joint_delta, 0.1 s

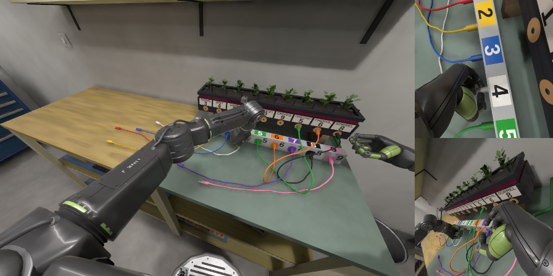R joints 34 61 -14 63 135 -73 5, 518 -399 168, -3 98 -20, 100 3 -1, 9, tips 17 30 106, 18 65 108, 6 43 74, -9 40 66, -21 39 59. L joints 81 -8 -81 42 61 -86 156, 628 -64 30, 36 -49 -79, 8 -83 55, 0, tips 11 -40 104, 18 -62 107, 7 -44 64, -10 -42 57, -22 -42 51. Torso joints 389. Base. Camera 103 15 504, 72 15 -68, 20 -98 0

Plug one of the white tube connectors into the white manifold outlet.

R498501501502501501500501t500500500i500500500m500500500r500500499l500501500 L500500501503500500498504t505510503i500498500m500502508r500501506l501503508 B500500500
